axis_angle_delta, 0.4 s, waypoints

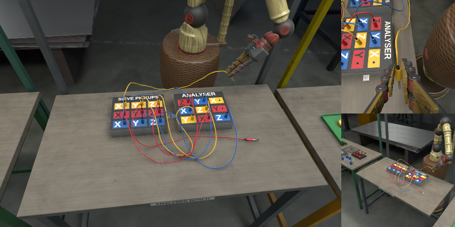R 346 134 153, -1 -61 -79, -100 1 0, 13. Base. Camera 1162 -269 809, -66 10 -75, 11 99 3

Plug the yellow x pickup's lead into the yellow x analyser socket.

position: 3.5 0.2 0.3; rotation: -1.00 0.04 -0.06 18.1; gripper: 0.0
base: 0.0 0.0 0.0
